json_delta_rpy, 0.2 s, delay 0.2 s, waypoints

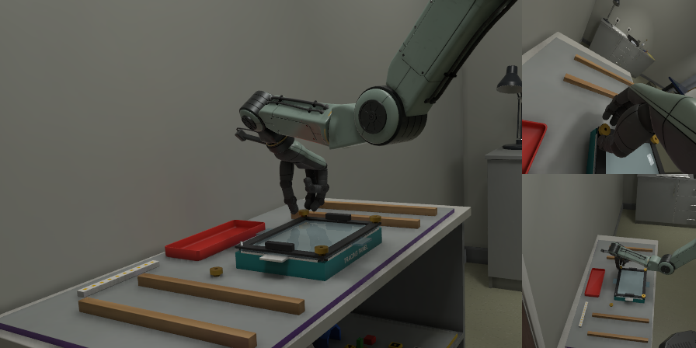R 489 -465 89, 1 -1 -100, -68 -74 0, 31, tips 19 31 148, 31 81 149, 8 81 150, -13 48 79. Base. Camera 275 878 370, 22 -96 -15, -97 -22 -6

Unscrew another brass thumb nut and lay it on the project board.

{"arm": {"position": {"x": 0.4, "y": -0.2, "z": -8.7}, "rotation": {"roll": 0.2, "pitch": 0.7, "yaw": -23.7}, "thumb": {"thumb_x": 0.2, "thumb_y": 0.2, "thumb_z": 0.1}, "index": {"index_x": 0.0, "index_y": 0.4, "index_z": 0.0}, "middle": {"middle_x": 0.0, "middle_y": -0.2, "middle_z": 0.0}, "ring": {"ring_x": 0.0, "ring_y": 0.0, "ring_z": 0.1}}}
